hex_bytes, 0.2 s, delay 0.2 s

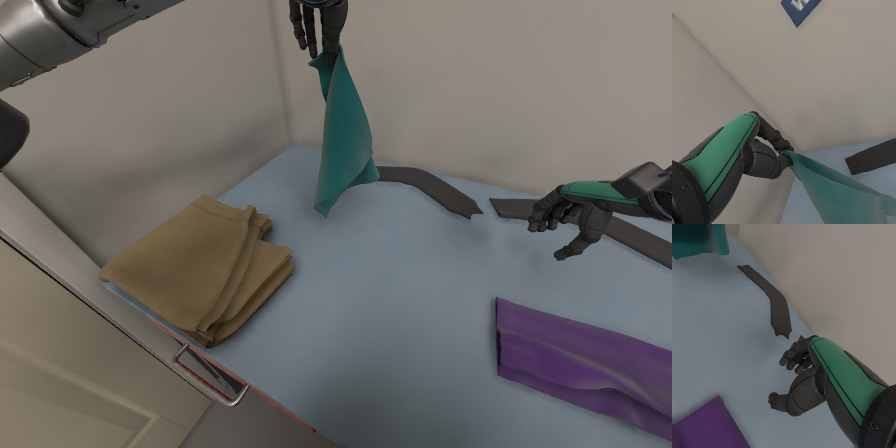R 343 312 296, -9 100 2, -5 -3 100, 46, tips 15 17 125, 21 77 126, 4 78 125, -13 77 121, -28 80 109. L -11 72 490, -2 87 49, 2 49 -87, 0, tips 16 -38 125, 21 -52 126, 8 -50 125, -12 -47 122, -28 -49 109. Base. Head 8 30. Camera 1221, -2 67 74, 100 3 0

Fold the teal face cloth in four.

80080080080080080085C80080080080080080080080080080080080080080080095A8EE75083D88E8E3FFF800800800800800800800800800800800800800800800800800800800800
